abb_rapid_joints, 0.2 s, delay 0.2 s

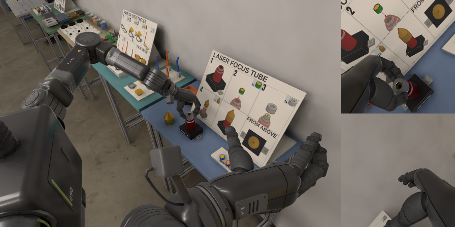R joints 63 61 -21 131 -129 67 -58, 469 -212 472, 59 79 -18, 80 -59 6, 96, tips 15 -12 123, 21 106 124, 4 106 125, -13 107 122, -28 104 102. L joints 106 64 -118 117 55 -56 69, 475 281 101, -1 -1 -100, -100 -4 1, 26, tips 16 -27 124, 24 -68 125, 6 -68 125, -10 -42 56, -22 -42 51. Torso joints 325. Base. Camera 298 -415 756, 11 74 -66, 95 -27 -14
T_ROB_R: MoveAbsJ [62.6,61.3,-21.4,130.6,-129.1,67.2,-58.1], vmax, fine, tool0;
T_ROB_R: g_MoveTo 96.0;
T_ROB_R: Set_thumb [15.0,-12.0,123.1];
T_ROB_R: Set_index [21.1,105.6,124.2];
T_ROB_R: Set_middle [4.0,106.3,125.3];
T_ROB_R: Set_ring [-12.5,106.7,121.6];
T_ROB_R: Set_little [-28.1,104.4,102.2];
T_ROB_L: MoveAbsJ [106.3,64.0,-117.8,116.7,54.7,-55.5,69.1], vmax, fine, tool0;
T_ROB_L: g_MoveTo 26.3;
T_ROB_L: Set_thumb [16.2,-26.8,124.1];
T_ROB_L: Set_index [23.9,-67.8,125.1];
T_ROB_L: Set_middle [6.4,-68.3,125.1];
T_ROB_L: Set_ring [-9.9,-42.3,56.0];
T_ROB_L: Set_little [-21.8,-42.0,50.9];
Set_torso [324.8];
Set_base [0.0,0.0,0.0];

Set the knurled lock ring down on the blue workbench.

T_ROB_R: MoveAbsJ [61.6,61.5,-21.4,130.9,-129.6,66.6,-57.8], vmax, fine, tool0;
T_ROB_R: Set_thumb [14.9,-12.0,123.1];
T_ROB_L: MoveAbsJ [100.4,49.1,-111.6,112.2,56.7,-90.3,118.3], vmax, fine, tool0;
T_ROB_L: g_MoveTo 11.1;
T_ROB_L: Set_thumb [15.0,-38.8,121.1];
T_ROB_L: Set_index [22.4,-59.7,123.0];
T_ROB_L: Set_middle [6.2,-60.8,122.6];
T_ROB_L: Set_ring [-9.9,-43.3,56.0];
T_ROB_L: Set_little [-21.1,-41.2,51.5];
Set_torso [328.5];
Set_base [0.0,0.1,0.0];
